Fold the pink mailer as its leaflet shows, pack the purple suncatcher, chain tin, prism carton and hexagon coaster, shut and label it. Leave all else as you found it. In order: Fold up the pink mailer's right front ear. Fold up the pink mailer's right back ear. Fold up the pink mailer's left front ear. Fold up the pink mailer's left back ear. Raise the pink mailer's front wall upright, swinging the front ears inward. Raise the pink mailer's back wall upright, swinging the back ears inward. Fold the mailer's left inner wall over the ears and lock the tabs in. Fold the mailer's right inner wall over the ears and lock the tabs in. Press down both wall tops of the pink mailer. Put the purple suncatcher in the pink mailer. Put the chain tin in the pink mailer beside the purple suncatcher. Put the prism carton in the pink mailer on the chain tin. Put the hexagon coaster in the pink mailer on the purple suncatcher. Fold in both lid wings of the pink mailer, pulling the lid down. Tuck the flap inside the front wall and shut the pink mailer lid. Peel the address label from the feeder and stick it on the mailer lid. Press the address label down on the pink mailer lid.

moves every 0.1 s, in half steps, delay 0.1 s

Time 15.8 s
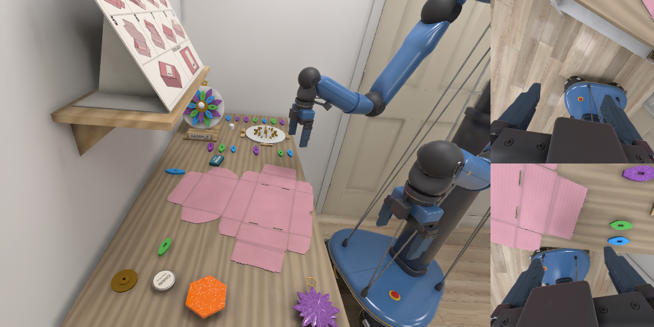C532 R558613474500600500475500597094e631579496 L601621360500600500475500597094e671584392

hold
B501502499
B505506495
B510513490
B515520484
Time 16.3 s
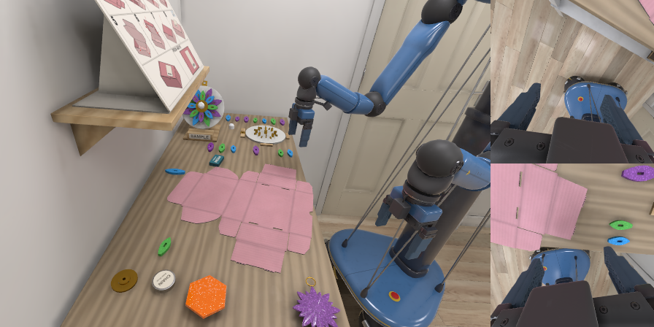C532 R557613474500600500476500597094e630579494 L599621359500600500476500597094e669584389

B519526480
B523531476
B527535472
B530539468
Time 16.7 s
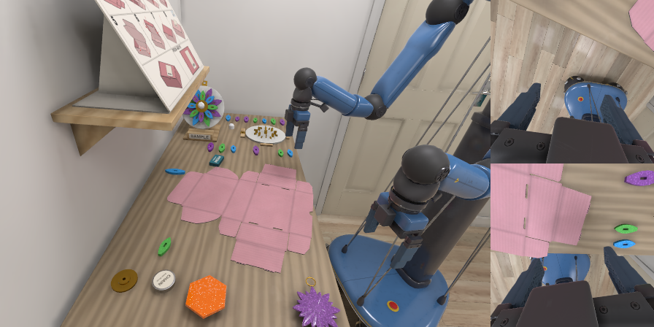C532 R553613469500600500482500598094e627579487 L587621352500600500482500598094e661584381

B533543465
B535545463
B537547462
B537548461
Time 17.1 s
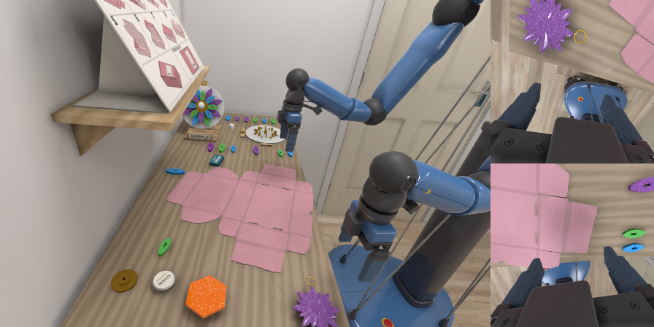C532 R545613463500600500493500600094e621579473 L566621343500600500493500600094e644584364

B537548461
B537548462
B536546463
B534544464
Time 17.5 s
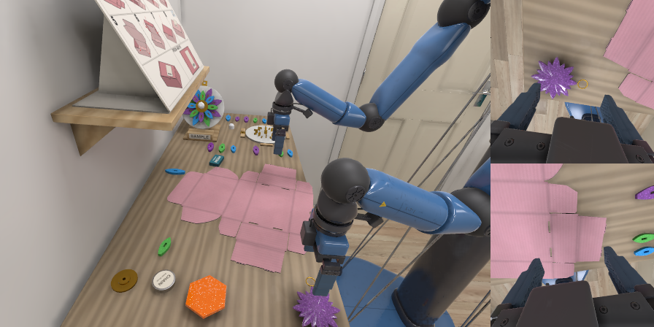C532 R535613457500600500505500600094e612579458 L542621335500600500505500600094e621584347

B531540467
B528537471
B525532474
B521527478
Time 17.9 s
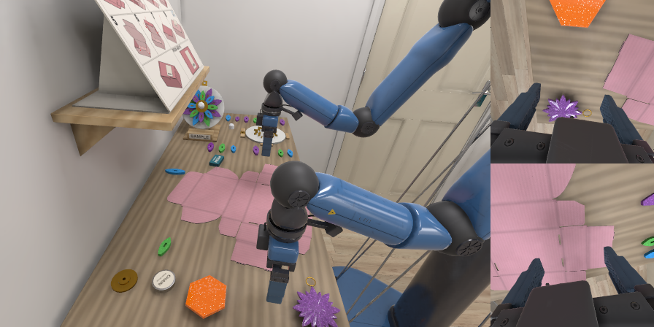C532 R525613453500600500515500599094e601579444 L519621331500600500515500599094e597584333

B516522482
B511516487
B507510492
hold
